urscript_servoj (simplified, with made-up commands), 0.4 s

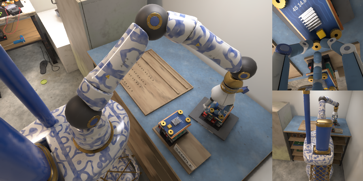R joints -8 48 -52 88 41 65 92, 527 -219 967, 0 1 -100, -82 -57 0, 20, tips 0 -19 146, 16 5 146, -16 9 146. Torso joints 567. Base. Camera 16 -317 1597, 38 48 -79, 79 -61 2
servoj([-0.1398, 0.8408, -0.9101, 1.5389, 0.7143, 1.1277, 1.6038])
rq_move(219)
set_thumb([0.000, -0.019, 0.146])
set_index([0.016, 0.005, 0.146])
set_middle([-0.016, 0.009, 0.146])
set_torso([0.567])
set_base([0.000, 0.000, 0.0000])

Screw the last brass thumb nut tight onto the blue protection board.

servoj([-0.0397, 0.7679, -0.7303, 1.5348, 0.5626, 1.0678, 0.7859])
rq_move(212)
set_thumb([0.000, -0.020, 0.146])
set_index([0.019, 0.009, 0.147])
set_middle([-0.017, 0.010, 0.146])
set_base([0.000, 0.000, 0.0002])
